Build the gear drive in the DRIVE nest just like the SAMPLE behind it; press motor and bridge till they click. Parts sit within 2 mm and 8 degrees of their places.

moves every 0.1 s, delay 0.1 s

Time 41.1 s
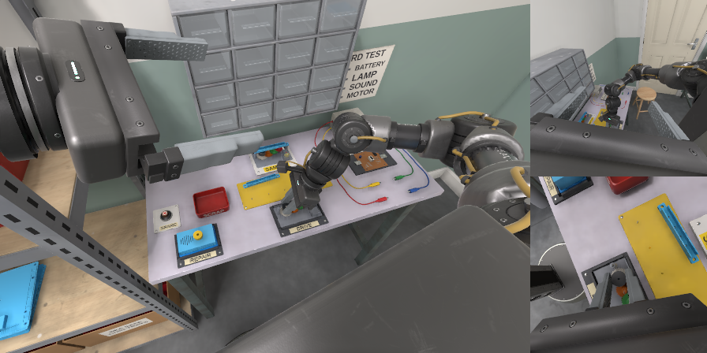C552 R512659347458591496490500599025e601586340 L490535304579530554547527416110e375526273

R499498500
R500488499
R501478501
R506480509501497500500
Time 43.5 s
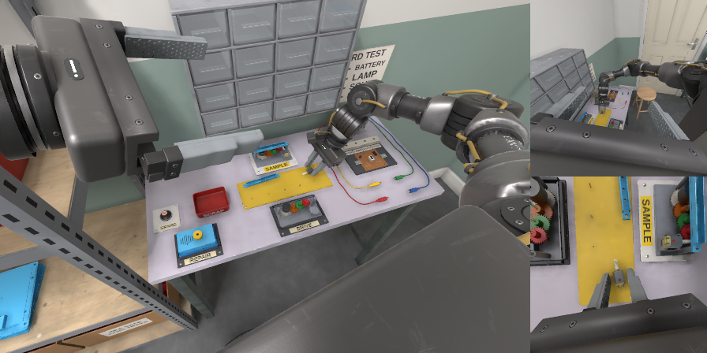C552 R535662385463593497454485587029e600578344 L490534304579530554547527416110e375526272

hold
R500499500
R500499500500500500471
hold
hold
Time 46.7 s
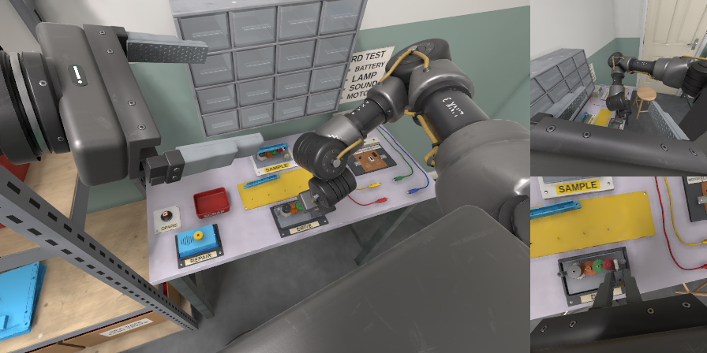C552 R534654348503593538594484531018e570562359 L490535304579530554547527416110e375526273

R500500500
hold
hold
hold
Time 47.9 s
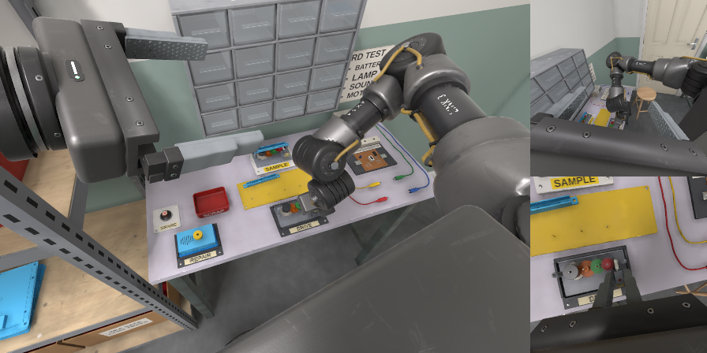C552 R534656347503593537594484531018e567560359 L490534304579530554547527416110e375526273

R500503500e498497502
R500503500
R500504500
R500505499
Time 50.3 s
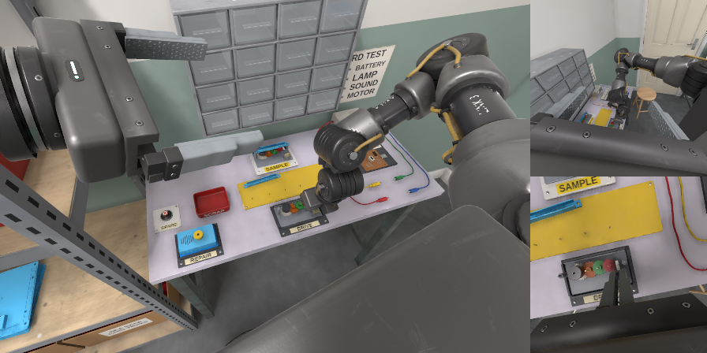C552 R534656348492594533595498531000e582559356 L490534304579530554547527416110e375526273

R498502501
R497503500
R499504500
R501505499500499501500
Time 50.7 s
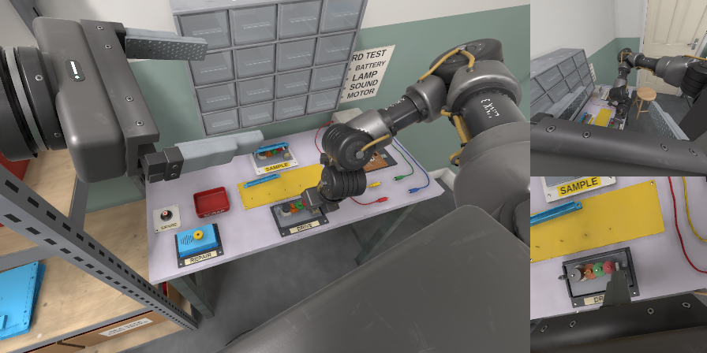C552 R534657349490594533595499531000e588560354 L490535304579530554547527416110e375526273

R501507500
R501508500
R501510500
R501510500
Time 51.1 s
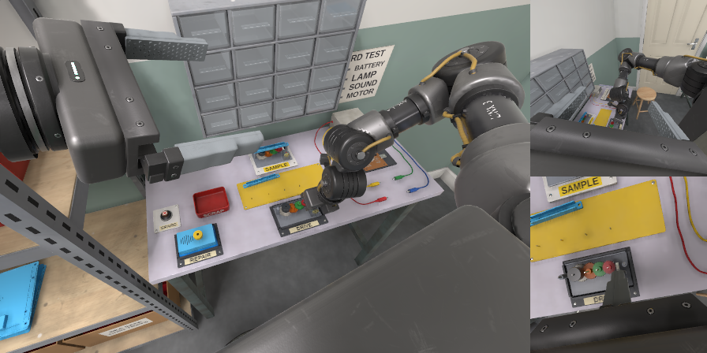C552 R533657349489594533595500532000e589561354 L490535304579530554547527416110e375526273

R501511500
hold
hold
R501504500
R501498500
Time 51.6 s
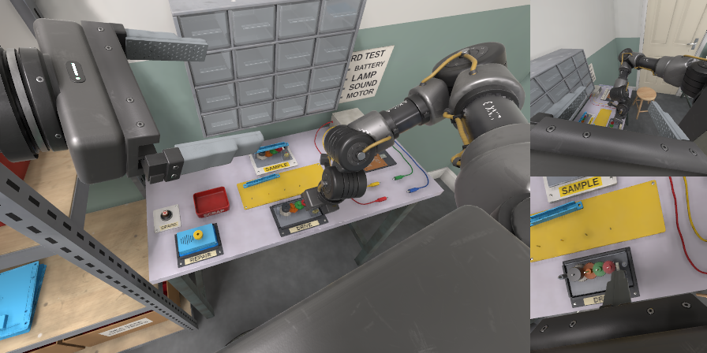C552 R533657350489593534595500532000e589561354 L490535304579530554547527416110e375527274

R501491500
R499486501500499500500
R491487506502490500500
R481493512503479500500
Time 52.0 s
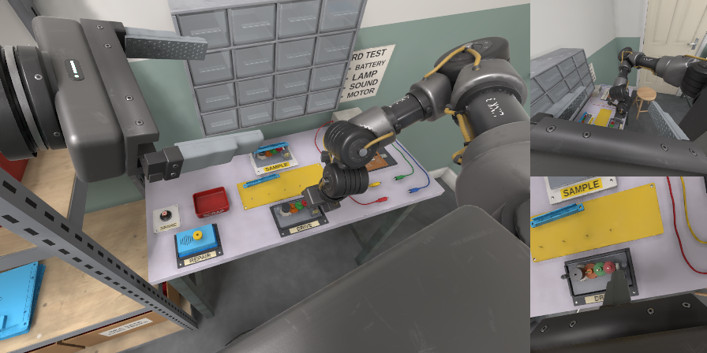C552 R533654349489594533595500532000e589559353 L490534304579530554547527416110e375526272

R471496521505467500500e515502493
R464497526507458500530e514502494
R460497528509453501500e511504494
R459499527509452502500e505504497
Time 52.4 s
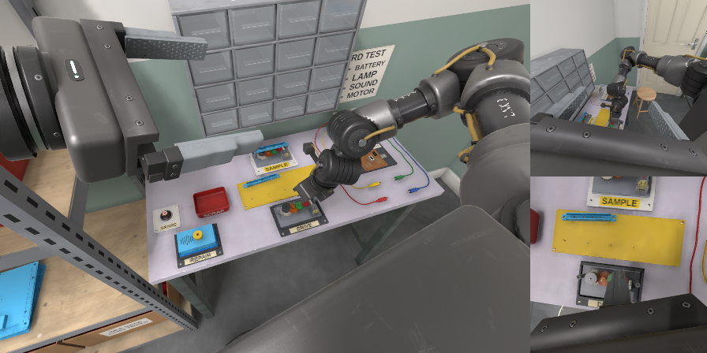C552 R523652356476592531575497566000e593559352 L490534304579530554547527416110e375526272

R460503527508452502500
R459506527508452502500
R460508527509452501500
R462509525509454501500
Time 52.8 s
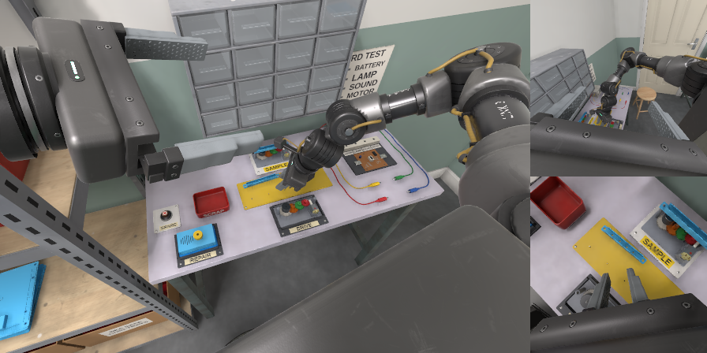C552 R507653367458589520520488597030e591561353 L490534304579530554547527416110e375526273

R469508520507462501500
R478505514504472501500
R489502507502485501500e484498505
hold
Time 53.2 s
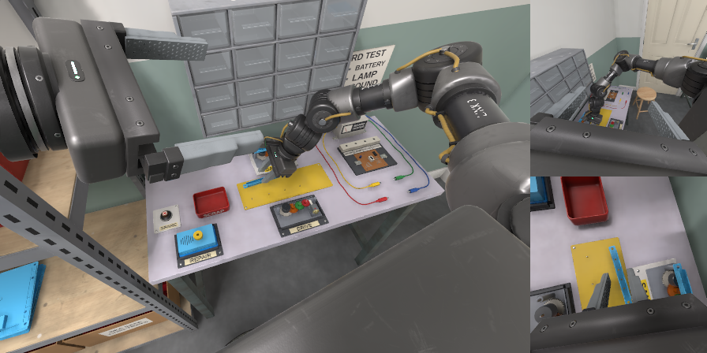C552 R495656375451587503468479592030e580562356 L490535304579530554547527416110e375526272

hold
R500500500
hold
R500504500501500500493
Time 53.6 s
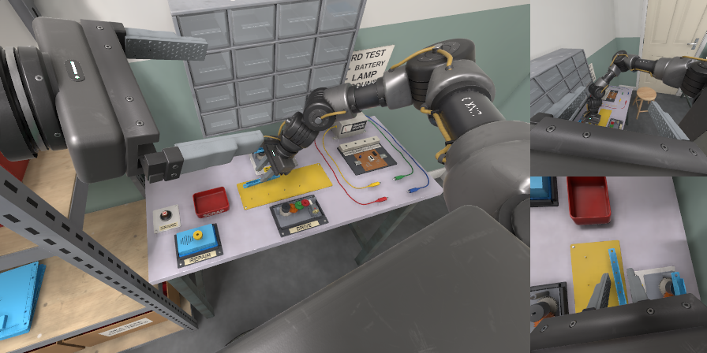C552 R494656376450587501464478591030e578561357 L490534304579530554547527416110e375526273

R501511499
R501516499
R501516500
R500512500
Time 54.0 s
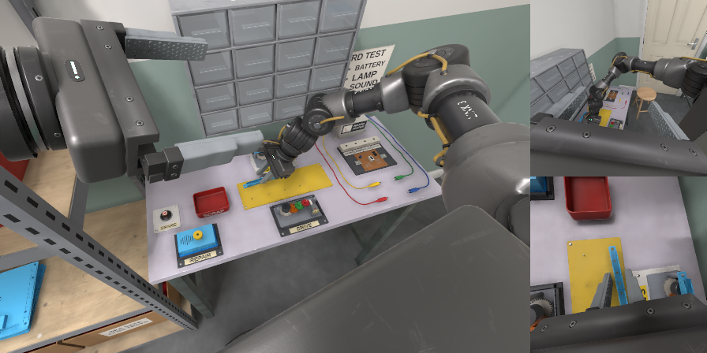C552 R494661376450587502464477590023e577564357 L490535304579530554547527416110e375526273

hold
hold
hold
R500501499499500500477
hold
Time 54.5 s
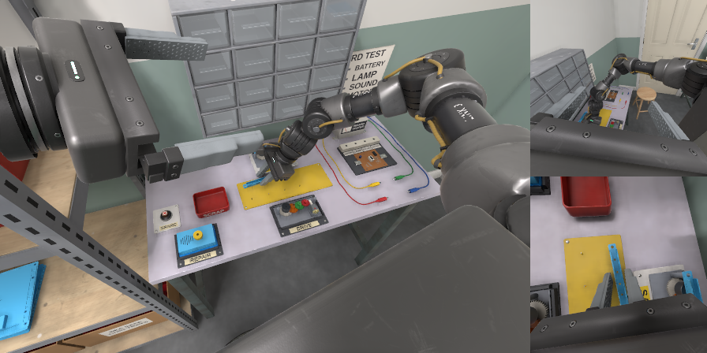C552 R494663376450587502464477590023e577565357 L490535304579530554547527416110e375526273

hold
hold
hold
hold
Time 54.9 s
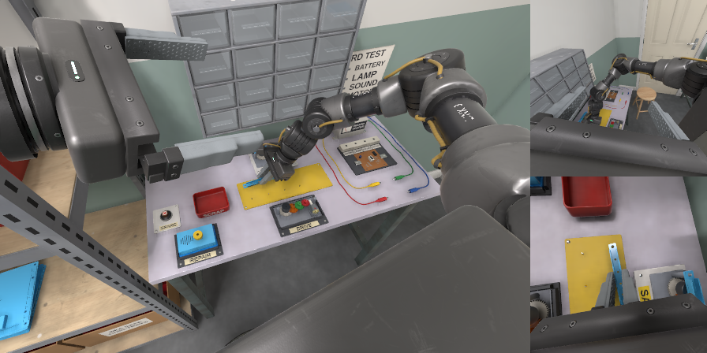C552 R494663376450587501464478591013e577566357 L490535304579530554547527416110e375526273

R500492500
R501483499
R505480495500500499500
R511484488499500499500
R520485479497501499500
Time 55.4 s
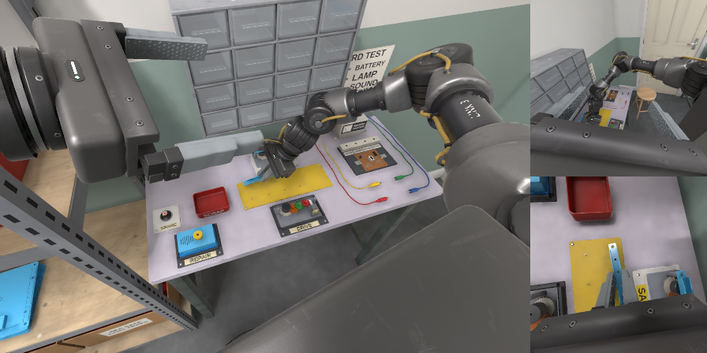C552 R495658375450587502464478591013e579562357 L490535304579530554547527416110e375526272

R528482473495502499500
R534486466494503498500
R537492463493503498500e534491486
R536498463492503498500
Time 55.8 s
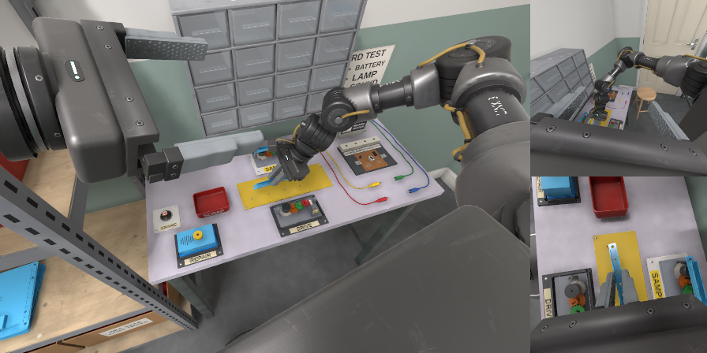C552 R505652365452588498466483593013e590558353 L490535304579530554547527416110e375526272

R533500466492503498500
R525501474494502498500
R518501482496501498500
R509500491
